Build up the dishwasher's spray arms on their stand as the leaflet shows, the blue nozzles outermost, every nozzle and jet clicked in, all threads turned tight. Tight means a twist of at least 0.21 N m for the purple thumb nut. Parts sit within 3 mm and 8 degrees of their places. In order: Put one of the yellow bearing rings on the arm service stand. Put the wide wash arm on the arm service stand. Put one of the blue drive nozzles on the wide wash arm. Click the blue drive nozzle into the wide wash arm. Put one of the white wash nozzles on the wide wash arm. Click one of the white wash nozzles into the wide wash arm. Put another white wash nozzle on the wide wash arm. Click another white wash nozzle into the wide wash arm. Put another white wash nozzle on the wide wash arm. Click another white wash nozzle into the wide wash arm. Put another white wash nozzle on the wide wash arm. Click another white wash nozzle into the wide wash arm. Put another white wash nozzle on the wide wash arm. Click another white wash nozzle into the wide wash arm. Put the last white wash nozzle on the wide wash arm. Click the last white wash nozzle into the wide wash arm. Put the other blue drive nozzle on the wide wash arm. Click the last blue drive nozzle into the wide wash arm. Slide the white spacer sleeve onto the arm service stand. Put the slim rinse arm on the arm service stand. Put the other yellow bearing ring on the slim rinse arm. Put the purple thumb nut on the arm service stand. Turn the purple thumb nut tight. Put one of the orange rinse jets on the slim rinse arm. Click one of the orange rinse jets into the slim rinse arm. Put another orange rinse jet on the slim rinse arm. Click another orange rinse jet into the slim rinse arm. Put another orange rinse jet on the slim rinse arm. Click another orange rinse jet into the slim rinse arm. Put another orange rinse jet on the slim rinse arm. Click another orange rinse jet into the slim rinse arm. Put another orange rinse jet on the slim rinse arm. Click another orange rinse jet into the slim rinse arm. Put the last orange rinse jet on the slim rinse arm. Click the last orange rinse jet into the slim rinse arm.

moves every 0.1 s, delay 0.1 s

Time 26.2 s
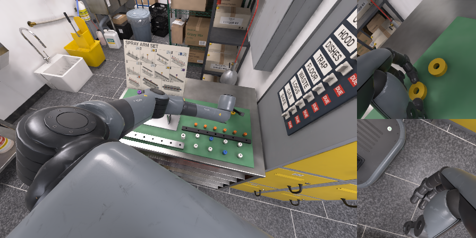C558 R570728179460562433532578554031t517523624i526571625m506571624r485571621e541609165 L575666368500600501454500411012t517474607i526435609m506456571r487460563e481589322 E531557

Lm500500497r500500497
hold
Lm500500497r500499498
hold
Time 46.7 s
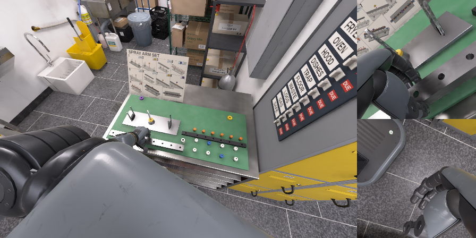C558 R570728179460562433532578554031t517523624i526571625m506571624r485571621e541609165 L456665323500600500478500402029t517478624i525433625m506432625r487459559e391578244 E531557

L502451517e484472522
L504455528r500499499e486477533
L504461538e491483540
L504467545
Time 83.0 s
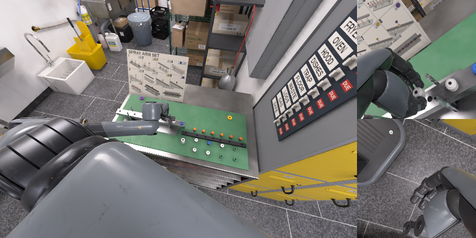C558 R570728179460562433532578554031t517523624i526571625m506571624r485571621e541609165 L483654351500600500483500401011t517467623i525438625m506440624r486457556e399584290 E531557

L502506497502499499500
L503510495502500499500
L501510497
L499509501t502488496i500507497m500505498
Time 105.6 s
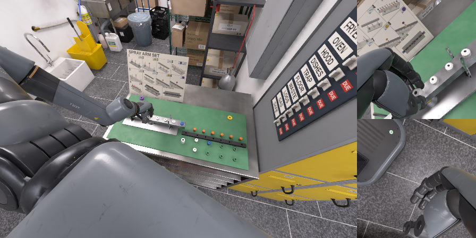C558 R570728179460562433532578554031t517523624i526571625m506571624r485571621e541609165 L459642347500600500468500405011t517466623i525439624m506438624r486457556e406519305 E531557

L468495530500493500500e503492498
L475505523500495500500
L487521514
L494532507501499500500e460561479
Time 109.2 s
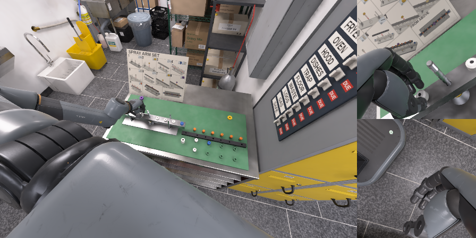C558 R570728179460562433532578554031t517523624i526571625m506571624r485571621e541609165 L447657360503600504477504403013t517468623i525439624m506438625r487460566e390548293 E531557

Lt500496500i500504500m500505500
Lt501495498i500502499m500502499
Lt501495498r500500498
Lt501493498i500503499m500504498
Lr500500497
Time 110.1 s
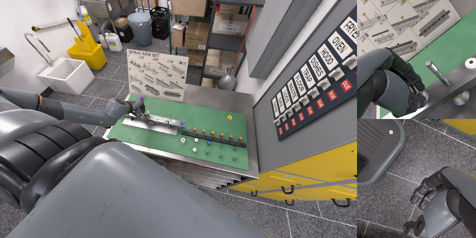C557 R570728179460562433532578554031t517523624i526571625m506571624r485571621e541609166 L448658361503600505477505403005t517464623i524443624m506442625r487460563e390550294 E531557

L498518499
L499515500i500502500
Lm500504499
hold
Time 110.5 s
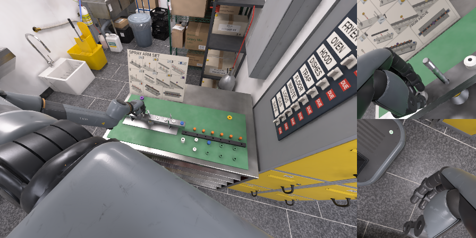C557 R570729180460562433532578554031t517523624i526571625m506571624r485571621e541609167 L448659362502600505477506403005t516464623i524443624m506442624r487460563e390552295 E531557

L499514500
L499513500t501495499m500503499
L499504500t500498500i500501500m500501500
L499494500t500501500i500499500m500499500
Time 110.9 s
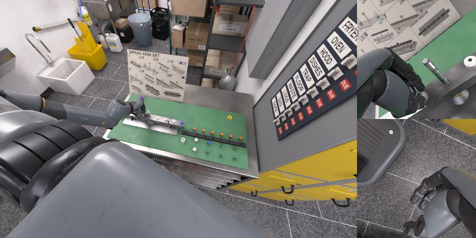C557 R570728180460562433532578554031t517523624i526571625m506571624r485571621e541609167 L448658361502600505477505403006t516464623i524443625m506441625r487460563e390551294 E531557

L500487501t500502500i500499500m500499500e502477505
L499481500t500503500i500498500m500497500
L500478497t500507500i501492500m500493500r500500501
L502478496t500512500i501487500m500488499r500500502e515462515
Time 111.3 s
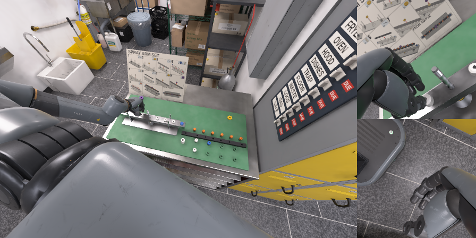C558 R570728179460562433532578553031t517523624i526571625m506571624r485571621e541609165 L447651360503600504477505403012t516468623i525440624m506438625r487460563e392539296 E531557

L505480497500501499500t500513500i501485500m500487499r500500503e531450528
L503480499m500491500e537448528
L506476494499502500500e533453515
L511471486499503501500e525460501
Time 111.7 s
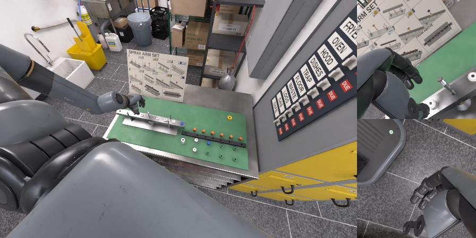C558 R570728179460562433532578553031t517523624i526571625m506571624r485571621e541609165 L449642358504600504475505403038t516480623i526426624m506426624r487460566e406519304 E531557

L519482473499505501500e509478495
L527497464500508501500e495501496
L532509461500509500500
L533515463499510500500
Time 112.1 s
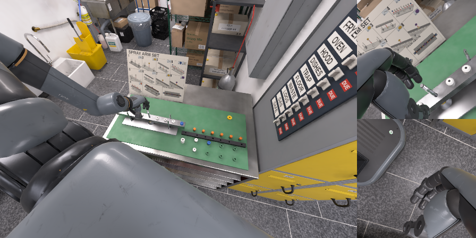C557 R570728179460562433532578554031t517523624i526571625m506571624r485571621e541609166 L460639345503600504465504406039t516481623i526426624m506425624r487460566e406517305 E531557

L535517466499510500500
L537517469499510501500
L539517471500510501500
L541517473500511500500
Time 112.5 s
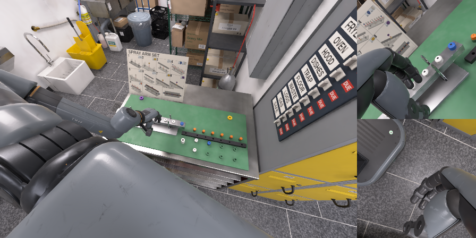C558 R570728179460562433532578554031t517523624i526571625m506571624r485571621e541609165 L476646330502600502452503412039t516481623i526426624m506425624r487460566e392544296 E531557

L545518476500511500500
L547519480500511501500e512564500
L547519483499511501500e519556505
L547519483499512501500e524551506
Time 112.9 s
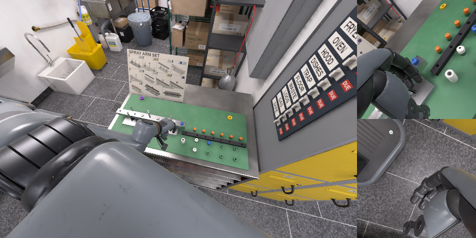C558 R570728179460562433532578554031t517523624i526571625m506571624r485571621e541609165 L496654321501600501438502422039t516481623i526426624m506425624r487460566e396573295 E531557

L546518482500512500500e528546507
L545517482500511500500e531541508
L543517483499510500500e532536507
L541516485499510500500e532529506
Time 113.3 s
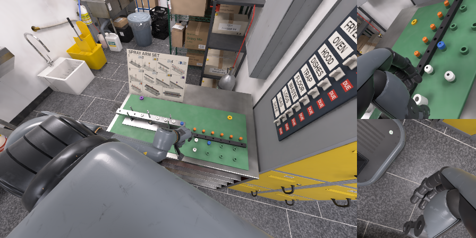C558 R570728179460562433532578554031t517523624i526571625m506571624r485571621e541609165 L516662313500600501426500433039t516481623i526426624m506425624r487460566e409592298 E531557

L532513489499508500500e526521505
L522509492500505500500e518513504
L511505496e509507502
L503501498e502502500
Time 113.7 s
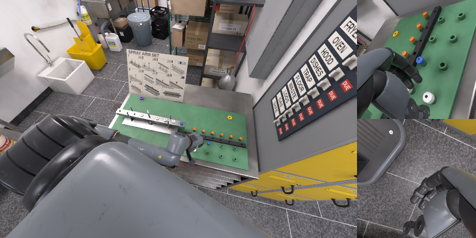C558 R570728179460562433532578554031t517523624i526571625m506571624r485571621e541609165 L526666309500600500420500440039t516481623i526426624m506425624r487460566e418599299 E531557

Le499500500
hold
hold
Le498507487
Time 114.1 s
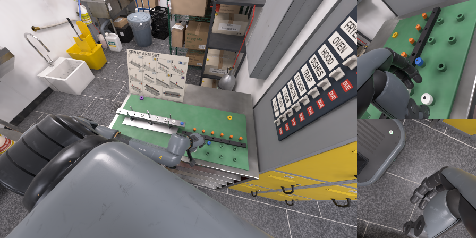C558 R570728179460562433532578554031t517523624i526571625m506571624r485571621e541609165 L526666309500600500420500440039t516481623i526426624m506425624r487460566e418598300 E531557

L500500500500501500500e497516470
L500500499e498520460
L500499499500500500500e501520457
Le505519455
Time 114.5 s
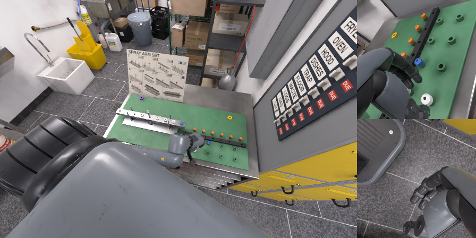C558 R570728179460562433532578554031t517523624i526571625m506571624r485571621e541609165 L526666309500600500420500440039t516481623i526426624m506425624r487460566e417606285 E531557

Le508517454
Le512515453
Le515513453
L500500499e513509466
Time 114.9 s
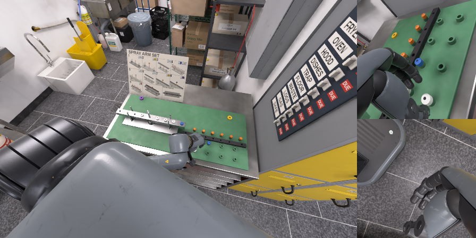C558 R570728179460562433532578554031t517523624i526571625m506571624r485571621e541609165 L526666309500600500420500440039t516481623i526426624m506425624r487460566e422613264 E531557

Le506504485
hold
hold
L500507501t501495500i500504500m500505500
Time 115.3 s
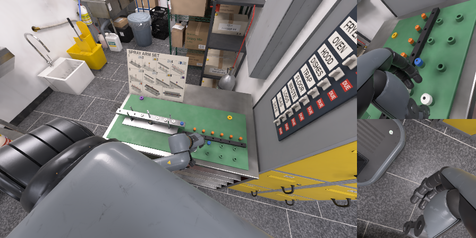C558 R570728179460562433532578554031t517523624i526571625m506571624r485571621e541609165 L526666309500600500420500440039t516481623i526426624m506425624r487460566e423614261 E531557

L500514501t501490500i499510500m500510500
L500517501t500489500i499511500m500512500
L500516501t500490500i499510500m500507500
L500510500t500498500i500505500m500505500
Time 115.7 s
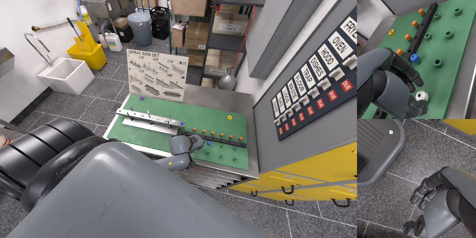C558 R570728179460562433532578554031t517523624i526571625m506571624r485571621e541609165 L526673309500600500420500440017t517470623i525437625m506437625r487460566e424614261 E531557

Lt500498500i500503500m500503500
Lt501496499i500502499m500503499
Lt502484495i499507498m500507497r500500498
Lt503474489i499512495m500512494r500500497
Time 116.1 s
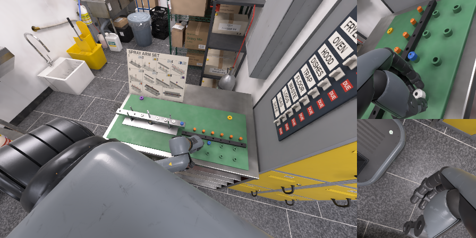C558 R570728179460562433532578554031t517523624i526571625m506571624r485571621e541609165 L526674309500600500420500440012t517468623i525439624m506439624r487460566e424614260 E531557

Li499513495
Lt502477491i499514495m500513494r500500497
Lr500500497
Lt502478492i499513496
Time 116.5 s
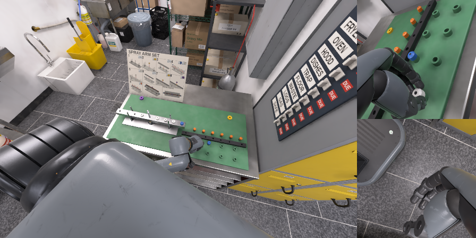C558 R570728179460562433532578554031t517523624i526571625m506571624r485571621e541609165 L526674309500600500420500440010t517466622i525440624m506439624r487460562e424614260 E531557

L500499500t502480493i499511496m500511495r500500497
L500494501t502482494i499510497m500510496
L498488501t502484495i499509497m500509496r500499497
L490488502500499500500t502485495i499508497
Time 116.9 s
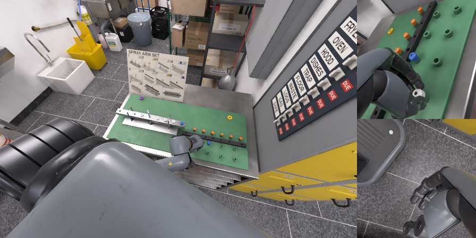C558 R570728179460562433532578554031t517523624i526571625m506571624r485571621e541609165 L525671310500600500420500440011t517467623i525440624m506439624r487459559e424614261 E531557

L481491503500498500500t501486496m500508497r500499498
L468492505500496500500t501487496i499507498m500507497r500499499
L458492506500495500500r500499499
L452491507500494500500r500499499
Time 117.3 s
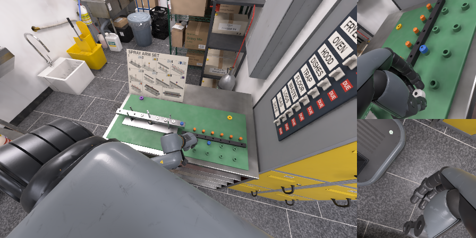C558 R570728179460562433532578554031t517523624i526571625m506571624r485571621e541609165 L513667312500600500423500436011t517467623i525440625m506439624r487458557e414608257 E531557

L450491508500494500500
L450491508500494500500
L450490508500494500500
L450490508500494501500
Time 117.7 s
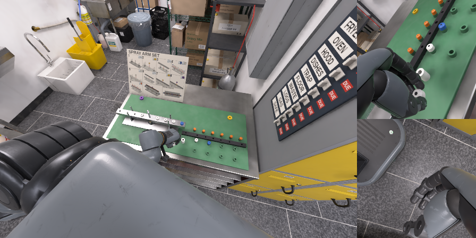C558 R570728179460562433532578554031t517523624i526571625m506571624r485571621e541609165 L491663315501600500430501429011t517467623i525440625m506439624r486457556e400594251 E531557

L451491510500494501500t501488496
L451491514500494500500
L453491519500494500500
L456491524500494501500
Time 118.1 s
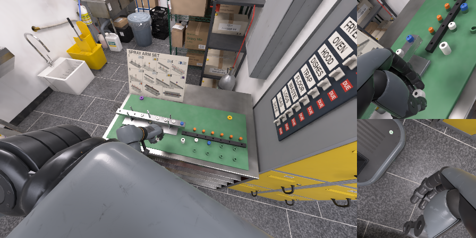C558 R570728179460562433532578554031t517523624i526571625m506571624r485571621e541609166 L469659321501600500436501423011t517468623i525440625m506439624r486457556e391579248 E531557

L458492529500494501500t501486496
L461492534500495500500
L465492537500495500500
L468493540500495501500
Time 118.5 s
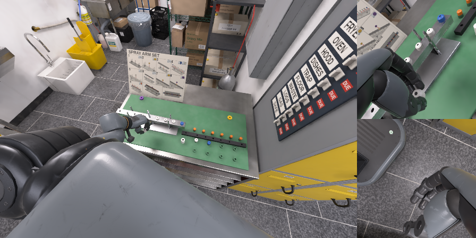C558 R570728179460562433532578554031t517523624i526571625m506571624r485571621e541609165 L452655335501600500443500418011t516467623i525440625m506439624r486457556e386568255 E531557

L471493543500495501500e495482532
L473493545501496501500
L474493543501496500500
L477495537500496500500t502487496
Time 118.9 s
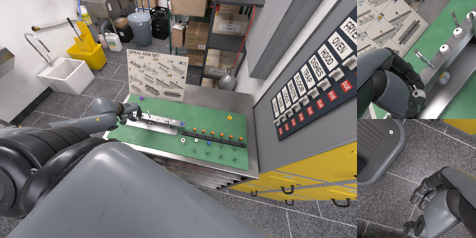C558 R570728179460562433532578553031t517523624i526571625m506571624r485571621e541609165 L440653354501600500448500415011t516467623i525440625m506439624r486457556e384560269 E531557

L481498530500497501500
L488504519
L495509508501499500500
L498508502
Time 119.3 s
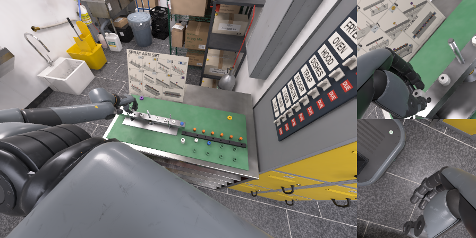C558 R570728179460562433532578554031t517523624i526571625m506571624r485571621e541609165 L435654363500600500451500413011t517467623i525440625m506439624r486457556e385559276 E531557

hold
hold
hold
L501503497501500498500
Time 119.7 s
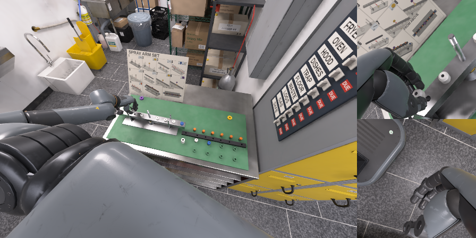C558 R570728179460562433532578554031t517523624i526571625m506571624r485571621e541609166 L435655363500600500451500413011t517467623i525440625m506439624r486457556e385560276 E531557

L502507495502500497500
L501508498
L500507502500500499500
L500509503
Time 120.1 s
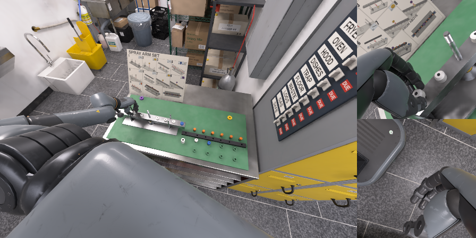C558 R570728179460562433532578554031t517523624i526571625m506571624r485571621e541609166 L435658363503600502451503413011t517467623i525440625m506439624r486457556e386563274 E531557

L500509501
L500507500
hold
L499504500
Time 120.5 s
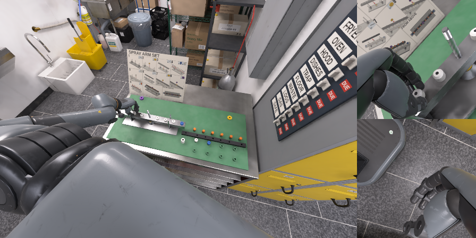C557 R570729179460562433532578554031t517523624i526571625m506571624r485571621e541609166 L435660363504600502451504413011t517468623i525440625m506440624r486457556e386565275 E531557

hold
Lt501489497i500505498m500505498
L499502500t500496499i500502499m500502499
L499499500t500501500i500499500m500499500
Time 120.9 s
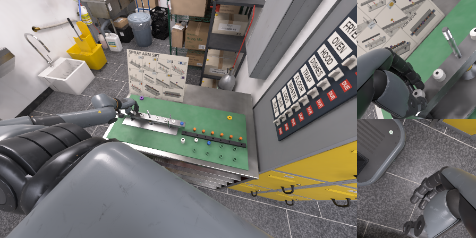C558 R570729179460562433532578554031t517523624i526571625m506571624r485571621e541609166 L435660363504600502451503413012t517468623i525440624m506439624r486457556e386565275 E531557

L499495501i500499500m500499500
L499492501t500502500i500498500m500498500
L499493500t500502500i500498500m500498500
Lt500502500i500497500m500497500
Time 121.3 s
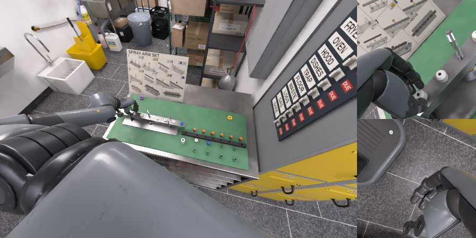C558 R570728179460562433532578554031t517523624i526571625m506571624r485571621e541609165 L435657363504600502451503413016t517470623i525438625m506437624r486457556e386562274 E531557

Li500496500r500502504
Lm500498500r500503506
Lt500498500i500503500m500502500r500502510
Lt500496500m500504500
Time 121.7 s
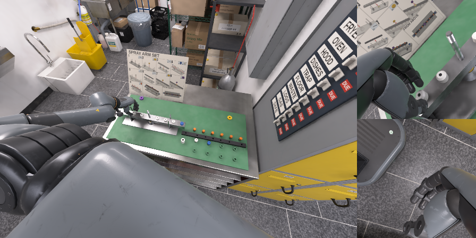C558 R570728179460562433532578554031t517523624i526571625m506571624r485571621e541609165 L435657363504600502451503413020t517471623i525435625m506435624r487460563e385562274 E531557

Li500505500
Lt500496500i500505500m500504500
Lt500497500i500505500m500504500
Lt500497500m500504500
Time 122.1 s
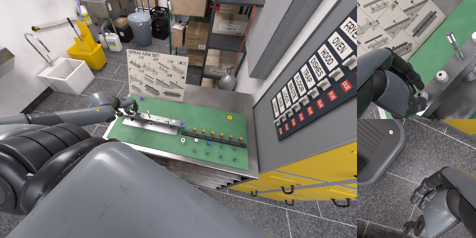C558 R570728179460562433532578554031t517523624i526571625m506571624r485571621e541609166 L435657363504600502451503413009t517467623i525441625m506440624r487460567e385562275 E531557

Lt500497500
Lt500496499i500503499m500502499
Lt501495499i500503499r500500498
Lt501494498i500504499m500504498
L500502500r500500497
L500506500
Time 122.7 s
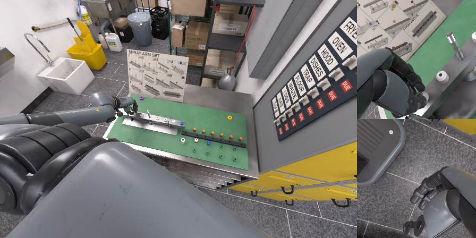C558 R570728179460562433532578554031t517523624i526571625m506571624r485571621e541609166 L435657363504600502451503413005t517465623i524444624m506442624r487460565e385562275 E531557

L500510500t500495499
L499515499
L498518500r500499499
L498515500
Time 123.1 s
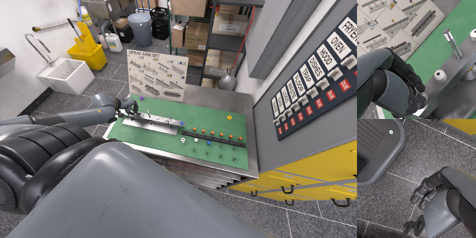C557 R570729180460562433532578554031t517523624i526571625m506571624r485571621e541609167 L435659364504600503451504413005t516466623i524445624m506442624r487460563e386565276 E531557

hold
hold
L498504500t501496499m500502500
L498494500t500498500i500501500m500501500
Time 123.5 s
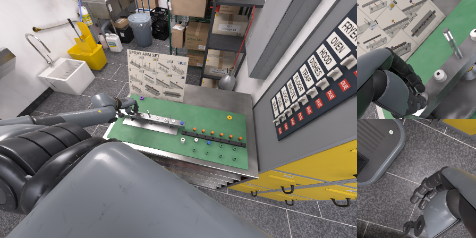C557 R570729180460562433532578554031t517523624i526571625m506571624r485571621e541609167 L435659364503600502451504413005t517465623i524445624m506441625r487459563e386564276 E531557

L499486501t500501500i500500499m500500499
L500479500t500503500i500499500m500499499
L501468497t500508500i501490500m500493500r500500502
L504459496500501500500t500512501i501485501m500488501r500501503
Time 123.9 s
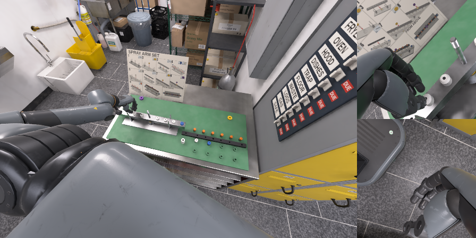C558 R570728179460562433532578554031t517523624i526571625m506571624r485571621e541609165 L435650363504600502451503413010t517468623i524443624m506440624r487459563e385556274 E531557

L511461492500505500500t500514501i502483501m500486501e497466496
Re501498501 L518469487500509500500t500509500r500501502e498479491
L526485480500512500500t500505500r500500501e498497488
L532501473499515500500m500498500e499514491
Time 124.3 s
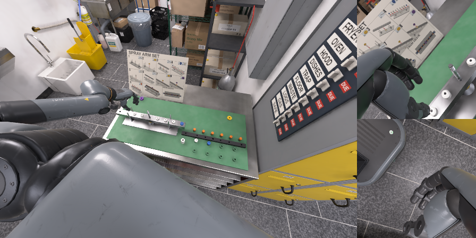C558 R570729179460562433532578554031t517523624i526571625m506571624r485571621e541609165 L442637357504600502441504419037t516480624i526426625m506426625r487460566e383547270 E531557

L535509469499518501500e500523492
L537512469500519501500e501519498
L538514473500518500500e502509510
L539515476500518500500e503506518
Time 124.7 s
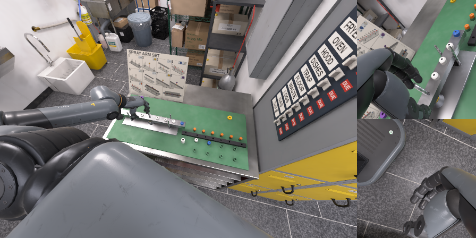C558 R570728179460562433532578554031t517523624i526571625m506571624r485571621e541609166 L458641344503600501422503438039t516481624i526426625m506426625r487460566e384555270 E531557

L539515479500518500500e505505525
L539514481500518500500e508507530
L539514484499518500500e510510533
L540514487500518500500
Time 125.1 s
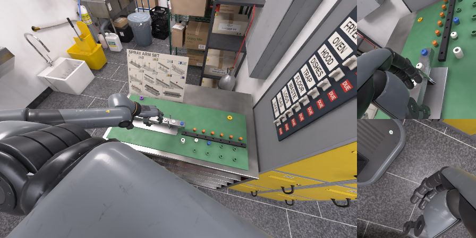C558 R570728179460562433532578554031t517523624i526571625m506571624r485571621e541609165 L475648336502600500408502462039t516481624i526426625m506426625r487460566e387559282 E531557

L541514491500517500500
L541514492500517500500
L541514492500518500500
L542514492499518500500
